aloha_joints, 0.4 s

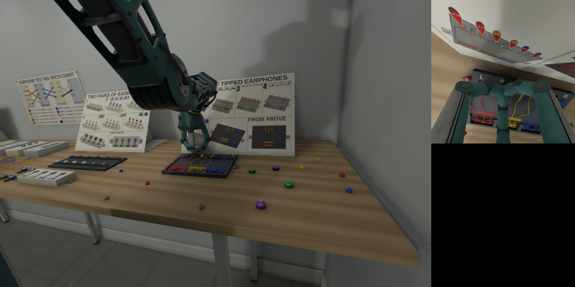R joints -62 36 59 38 -81 108, 262 490 21, 0 1 -100, 68 -73 0, 0, tips 0 -6 136, 6 4 137, -5 3 136. Torso joints 685. Base. Camera 195 -172 255, 20 93 -30, 97 -24 -10
[-1.086, 0.629, 1.027, 0.662, -1.418, 1.883, 0.00, 0.000, -0.006, 0.136, 0.006, 0.004, 0.137, -0.005, 0.003, 0.136, 0.685, 0.000, 0.000, 0.000]

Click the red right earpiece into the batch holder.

[-1.094, 0.618, 1.023, 0.663, -1.403, 1.882, 0.00, 0.000, 0.003, 0.128, -0.008, -0.005, 0.124, 0.008, -0.005, 0.124, 0.685, 0.000, 0.000, 0.000]
